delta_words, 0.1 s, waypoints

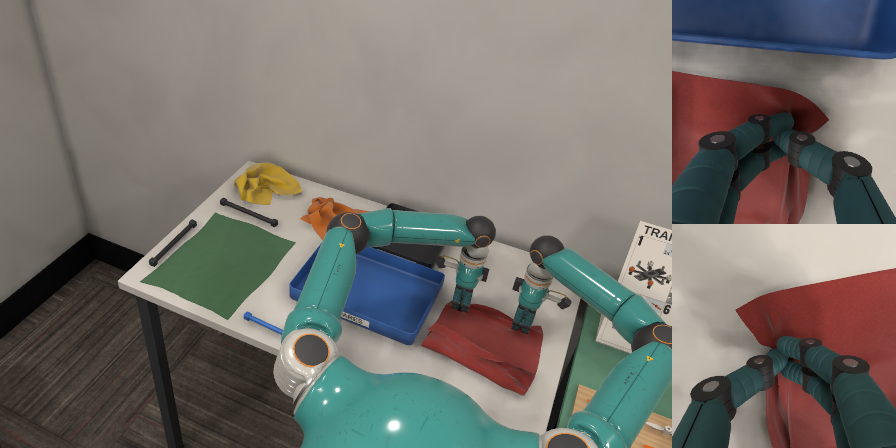R 500 1145 1036, 0 100 0, -47 0 -88, 0, tips 0 -6 145, 12 3 147, -12 4 147. L 365 1146 1096, 1 100 0, 41 0 91, 0, tips 0 0 143, 12 -1 145, -12 0 145. Base. Camera 1163, 3 64 77, 100 -5 0

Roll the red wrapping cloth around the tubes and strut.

R up 2 near 1 tipaway 0t500527483i500479488m500479488 L left 1 up 2 near 1 tipaway 0 open 1t500479487i500516491m500518490 B500500500
